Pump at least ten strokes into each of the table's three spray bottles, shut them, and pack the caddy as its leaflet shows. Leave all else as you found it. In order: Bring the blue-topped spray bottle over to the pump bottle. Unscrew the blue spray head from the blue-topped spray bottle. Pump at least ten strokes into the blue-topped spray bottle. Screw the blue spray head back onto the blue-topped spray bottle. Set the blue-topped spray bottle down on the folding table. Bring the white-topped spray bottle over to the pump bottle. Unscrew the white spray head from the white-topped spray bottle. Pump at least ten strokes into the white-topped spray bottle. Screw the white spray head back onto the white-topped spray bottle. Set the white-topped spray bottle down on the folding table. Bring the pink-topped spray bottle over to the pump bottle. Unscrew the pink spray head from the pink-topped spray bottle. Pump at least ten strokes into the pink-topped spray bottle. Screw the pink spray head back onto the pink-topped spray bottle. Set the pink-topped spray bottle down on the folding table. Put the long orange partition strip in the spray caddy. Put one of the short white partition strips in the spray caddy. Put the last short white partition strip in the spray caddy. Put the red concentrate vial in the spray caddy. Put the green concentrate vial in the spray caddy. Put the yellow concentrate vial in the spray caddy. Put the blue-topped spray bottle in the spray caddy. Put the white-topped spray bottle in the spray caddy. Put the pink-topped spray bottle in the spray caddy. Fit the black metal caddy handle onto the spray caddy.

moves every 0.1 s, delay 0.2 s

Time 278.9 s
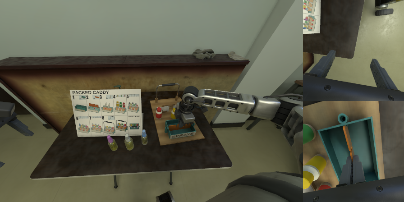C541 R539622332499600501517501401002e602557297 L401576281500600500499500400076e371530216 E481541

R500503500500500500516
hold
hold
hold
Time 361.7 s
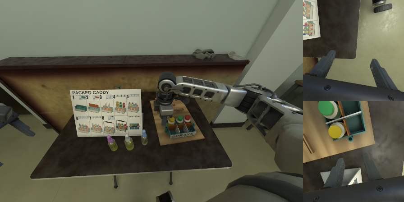C541 R511604326500600500511500401040e583557311 L401576281500600500488500401076e371530216 E481541

R464494478e465500511
R470495482e470493510
R478497486e478492507
R488499492e488494504
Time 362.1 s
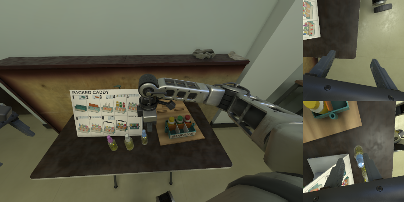C541 R495601316500600500512500401040e568558316 L401576281500600500488500401076e371530216 E481541

hold
hold
hold
hold
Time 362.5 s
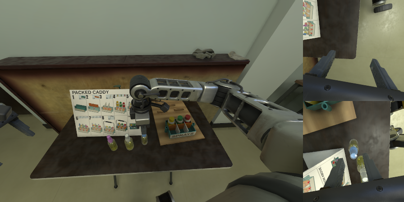C541 R490600313500600500511500401040e562556318 L401576281500600500488500401076e372530216 E481541

hold
hold
hold
R499509500500500500504
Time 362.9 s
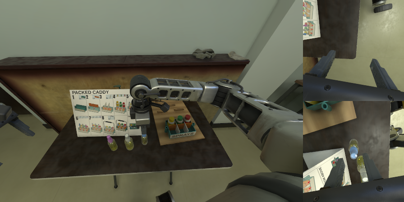C541 R490600314500600500511500401040e562556318 L401576281500600500488500401076e371530216 E481541

R499519500
R499522500
R499520500
R500519500
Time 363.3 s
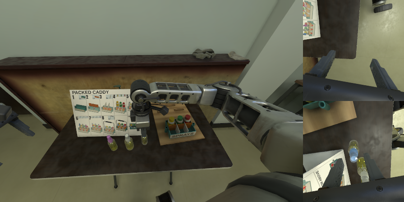C541 R490605314500600500511500401044e562558318 L401576281500600500488500401076e372530216 E481541

R500518500
R501511500
hold
R500500500
